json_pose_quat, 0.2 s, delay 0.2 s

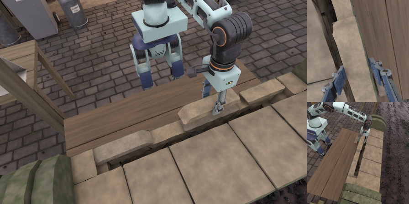R 664 -37 381, 1 0 -100, -100 0 -1, 59. Base. Camera 950 -309 919, -57 13 -81, 35 93 -10
{"arm": {"position": [0.664, -0.037, 0.381], "rotation": [0.005, -0.708, 0.706, -0.003], "gripper": 0.059}, "base": [0.000, 0.000, 0.000]}

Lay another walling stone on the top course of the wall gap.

{"arm": {"position": [0.663, -0.031, 0.379], "rotation": [0.005, -0.708, 0.706, -0.004], "gripper": 0.045}}
